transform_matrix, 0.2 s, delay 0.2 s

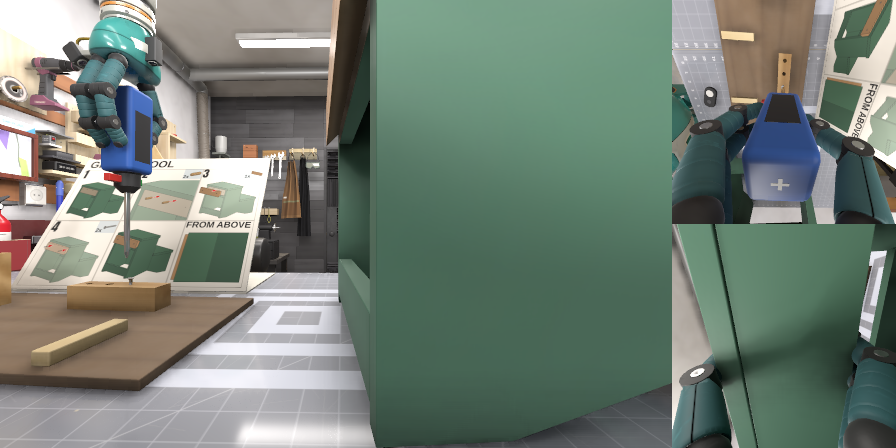R 532 23 1232, -36 93 -1, 0 -1 -100, 95, tips 0 -58 149, 12 48 146, -12 60 149. L 409 445 1189, 0 -1 -100, 93 36 -1, 35, tips 0 24 145, 12 -28 147, -12 -28 147. Base. Head 25 0. Camera 188 39 1080, 91 42 0, 42 -91 0
right matrix: 0.932 -0.001 -0.363 0.532 0.363 -0.006 0.932 0.023 -0.003 -1.000 -0.005 1.232; gripper: 0.095; thumb: 0.000 -0.058 0.149; index: 0.012 0.048 0.146; middle: -0.012 0.060 0.149
left matrix: -0.357 0.934 -0.001 0.409 0.934 0.357 -0.013 0.445 -0.012 -0.005 -1.000 1.189; gripper: 0.035; thumb: 0.000 0.024 0.145; index: 0.012 -0.028 0.147; middle: -0.012 -0.028 0.147
base: 0.000 0.000 0.000
head: 0.438 0.000

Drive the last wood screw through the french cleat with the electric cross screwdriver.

right matrix: 0.934 -0.004 -0.358 0.534 0.358 0.000 0.934 0.018 -0.004 -1.000 0.001 1.233; gripper: 0.080; thumb: 0.000 -0.023 0.150; index: 0.012 0.023 0.145; middle: -0.012 0.035 0.153
left matrix: -0.349 0.937 -0.006 0.409 0.937 0.349 -0.025 0.441 -0.021 -0.014 -1.000 1.174; gripper: 0.020; thumb: 0.000 -0.011 0.126; index: 0.012 0.004 0.135; middle: -0.012 0.004 0.135
head: 0.436 0.001
